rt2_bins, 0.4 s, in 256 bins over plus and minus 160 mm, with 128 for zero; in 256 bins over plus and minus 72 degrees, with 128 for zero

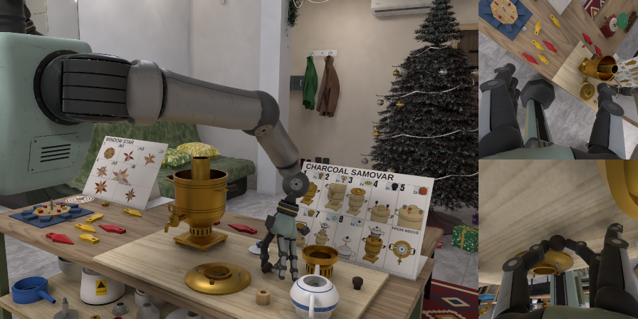R 558 -304 41, -34 13 -93, -40 -92 2, 22, tips 0 -22 145, 23 84 143, 0 17 146, -23 81 143. L 358 346 530, 43 -6 -90, 52 -80 30, 126, tips 0 76 145, 23 -74 147, 0 -74 147, -23 -74 147. Base. Camera -381 -818 536, 82 54 -19, 55 -83 1

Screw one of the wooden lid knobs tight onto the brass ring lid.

0 127 129 138 121 110 129 241 128 128 128 128 128 128 128 128 128 128 127 129 128 128 128 128 128 128 0 128 128 128 128 128 128 128 128 128 128 128 128 128 128 128
